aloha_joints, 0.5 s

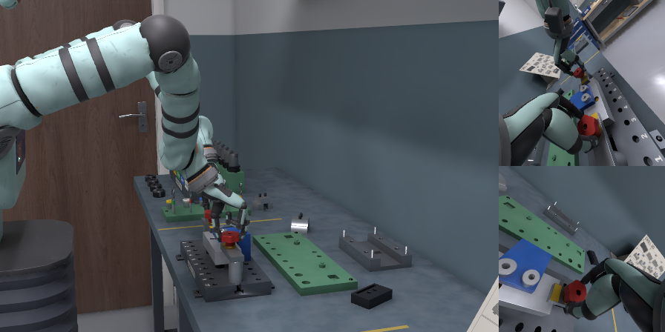R joints 116 32 -124 108 84 -69 151, 484 -87 113, -1 0 -100, 93 -37 -1, 19, tips 12 17 105, 12 59 105, 6 37 53. L joints 117 41 -140 99 27 17 71, 484 89 114, 0 0 -100, -33 95 0, 20, tips 13 -17 104, 12 -60 105, 6 -38 52. Torso joints 310. Base. Camera 204 -1237 500, 26 94 -20, 96 -27 -1
[2.044, 0.719, -2.449, 1.721, 0.476, 0.288, 1.238, 0.24, 0.013, -0.017, 0.104, 0.012, -0.060, 0.105, 0.006, -0.038, 0.052, 2.018, 0.564, -2.166, 1.886, 1.460, -1.206, 2.628, 0.23, 0.012, 0.017, 0.105, 0.012, 0.059, 0.105, 0.006, 0.037, 0.053, 0.310, 0.000, 0.000, 0.000]

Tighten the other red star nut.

[1.860, 0.647, -2.246, 1.305, -0.368, 1.110, 0.916, 0.05, 0.013, -0.029, 0.102, 0.014, -0.048, 0.102, 0.006, -0.038, 0.052, 2.078, 0.300, -2.248, 1.544, 2.225, -1.453, 3.018, 0.05, 0.014, 0.030, 0.101, 0.014, 0.047, 0.102, 0.006, 0.037, 0.053, 0.310, 0.000, 0.000, 0.000]
